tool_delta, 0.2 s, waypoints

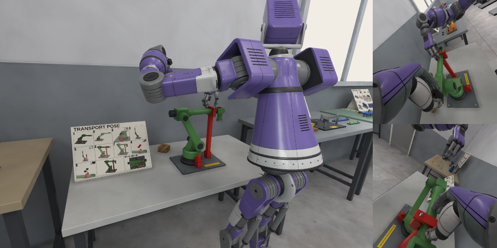R 164 235 1218, -3 100 -8, -92 -6 -39, 45, tips 15 14 124, 24 75 125, 6 75 126, -10 40 66. L -67 143 1043, -2 100 -3, -63 -3 -77, 20, tips 15 -28 124, 24 -61 125, 6 -64 125, -10 -43 56. Base. Camera 614, 1 29 96, 100 -4 0

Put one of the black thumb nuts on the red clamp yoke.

R501501476500502501499t500501500i500500500m500500500r500500499 L509463505496509490485t501488497i499505499m500507497r500500500 B499500500
